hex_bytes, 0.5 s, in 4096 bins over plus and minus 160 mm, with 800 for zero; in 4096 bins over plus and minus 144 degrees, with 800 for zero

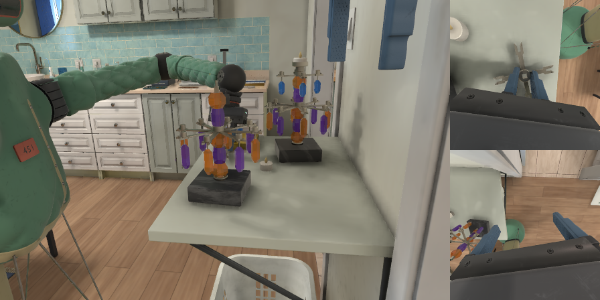R 145 20 367, 0 100 0, 9 0 -100, 110. L -11 311 950, -13 94 -32, -93 0 38, 24. Base. Camera 345, -1 32 95, 100 4 0

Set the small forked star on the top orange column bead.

800802801800800800000B467763A67ED800838D5E800800800
